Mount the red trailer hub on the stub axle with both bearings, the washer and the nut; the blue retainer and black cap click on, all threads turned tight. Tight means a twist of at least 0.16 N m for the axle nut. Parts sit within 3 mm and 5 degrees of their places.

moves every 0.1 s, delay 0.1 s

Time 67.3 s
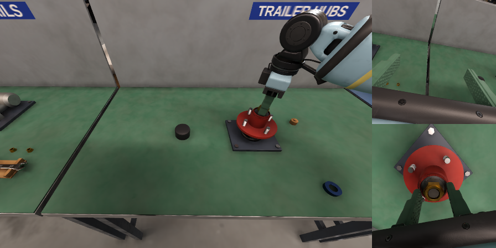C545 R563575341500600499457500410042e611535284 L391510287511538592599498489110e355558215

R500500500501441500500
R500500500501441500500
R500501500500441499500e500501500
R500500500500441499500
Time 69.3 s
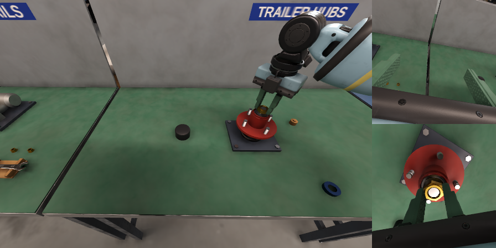C545 R563576342501600500557500418029e611536284 L391511287511538592599498489110e355559215

R501501500500559501500
R501501500500559501500
R501501499500559501500e502497498
R501501499500559501500
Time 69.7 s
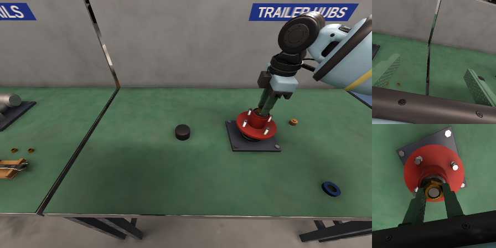C545 R563577342501600500475500403029e611536284 L391512287511539592599498489110e355559215

R501501499500559501500
R501501499500559501500
R501501499499559501500e501497499
R500501499499559501500
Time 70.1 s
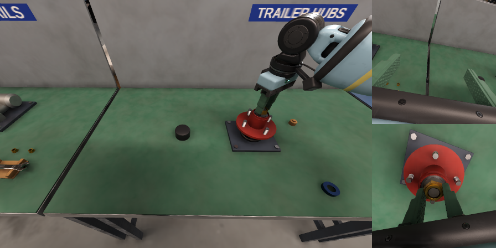C545 R563577342500600500409500458029e611536284 L391512287511539592599498489110e355559215

R500501499500559501500
R500501499500559501500e501498499
R500501499500559501500
R500501499500559501500
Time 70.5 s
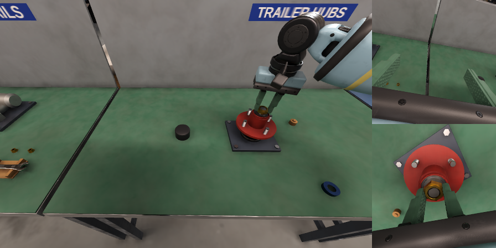C545 R563577342501600500409501542029e611535284 L391512287511538592599498489110e355559215

R500501499500559502500e502500499
R500501499500559502500
R499501499500559501500e502498498
R499501499500554501500
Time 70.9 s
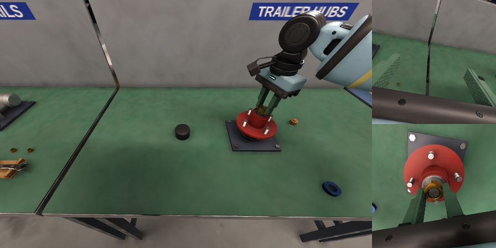C545 R563576342501600500464501593029e611533283 L391511287511539592599498489110e355558215

R499501499500534501500
R499501499500513501500
hold
hold
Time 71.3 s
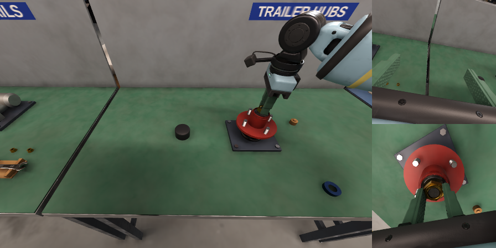C545 R563576342501600499526500596029e611533283 L391511287511538592599498489110e355558215

R499501500500499501513
hold
hold
hold
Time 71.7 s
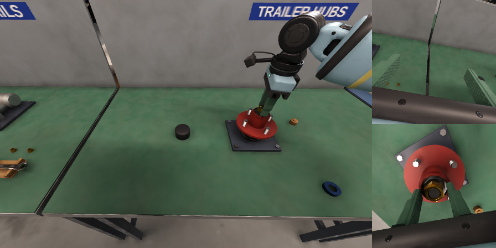C545 R563576342500600499526501596042e611533283 L391511287511538592599498489110e355558215

R501500500500496500500
R500500500500476500500
R500500500500454500500e501500499
R500500500501443500500
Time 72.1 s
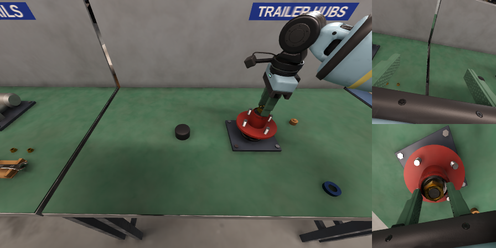C545 R563576342500600499512501599042e612533283 L391511287511538592599498489110e355558215

R500499500501442499500
R500500499500442499500e500501500
R500500500500441500500
R500500500500441500500
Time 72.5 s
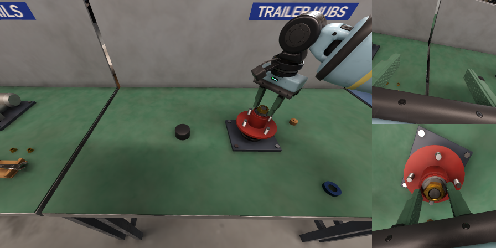C545 R563576341500600500433500574042e612534283 L391511287511538592599498489110e355558215

R500500500500441499500e499501501
R500500500500441499500
R500500500500441500500
R500501500500442500500e500500500
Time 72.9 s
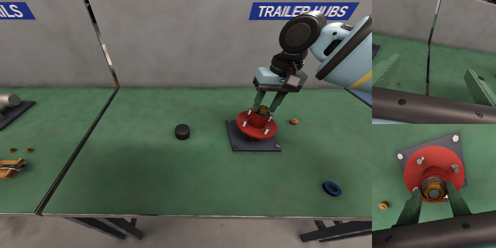C545 R563576341500600500400500496042e612534283 L391511287511539592599498489110e355558215

R500500500500442499500
R500499500501441499500
R500501500500441500500
R500500500500441500500e500499500
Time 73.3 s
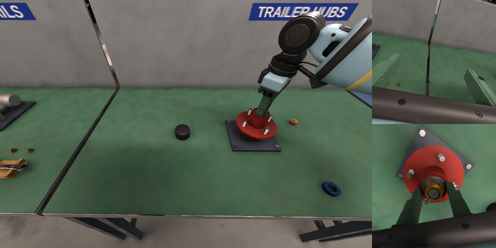C545 R563577341500600500438500421042e612536284 L391511287511538592599498489110e355559215

R500500500500441500500
R500500500501441499500
R500501500501441499500
R500500500500441500500e500499500
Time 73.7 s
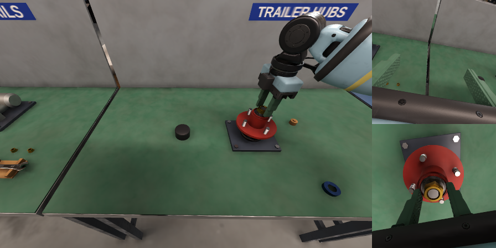C545 R563577341500600500521500402042e612536284 L391511287511538592599498489110e355559215

R500500500500441500500
R500499501500441499500
R500500500500441499500
R500500500500441500500e501499499
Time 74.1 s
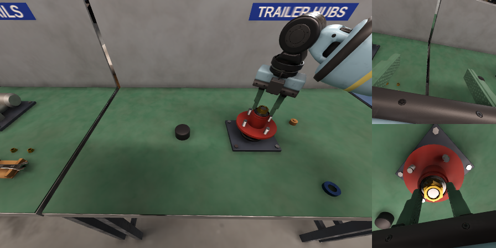C545 R563577342500600499588500453042e611537284 L391511287511538592599498489110e355558215

R500500500500445500460
R500499500501466500460
R500500500500487500465
R500501500500498500500
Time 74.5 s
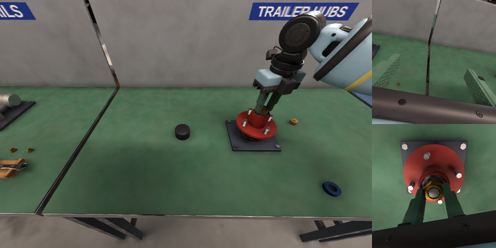C545 R563576341500600500597500524029e611537284 L391511287511538592599498489110e355558215

R500501500500504500500
R500501500500525500500
R500501500500547500500
R500501500500557501500e501496499
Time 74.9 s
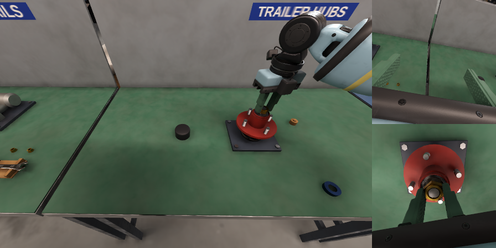C545 R563576341500600500599500511029e611537284 L391511287511538592599498489110e355558215

R500501500500559501500
R500501500500559501500
R500501500500559501500
R501501500500559501500e501498499
